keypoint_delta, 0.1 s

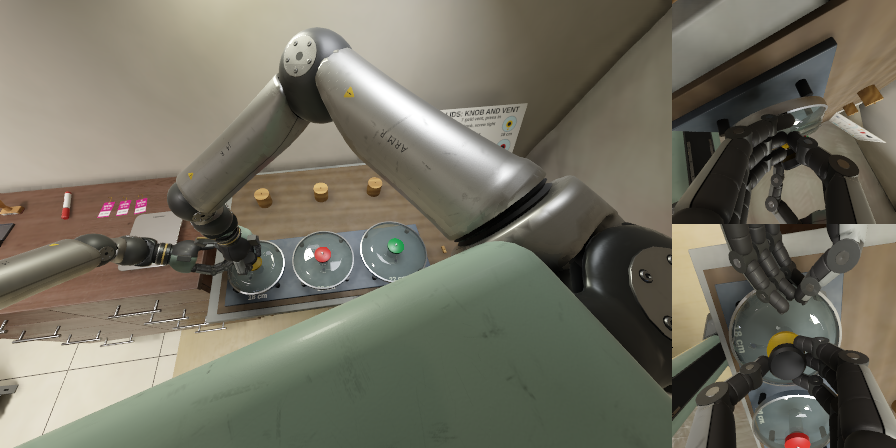R -253 619 247, 0 100 0, -9 0 100, 35, tips 0 -23 144, 23 20 146, 0 29 147, -23 15 144. L -332 655 257, 81 57 11, 17 -42 89, 0, tips 0 12 144, 23 2 144, 0 -3 145, -23 -3 146. Base. Camera 737, 0 86 51, 100 0 0

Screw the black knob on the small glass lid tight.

R501500501494499513501499485t500521491i500490497m500479494r500496498 L501503499500502499500501499t500498499i500496502m500497502r500500500 B500500500
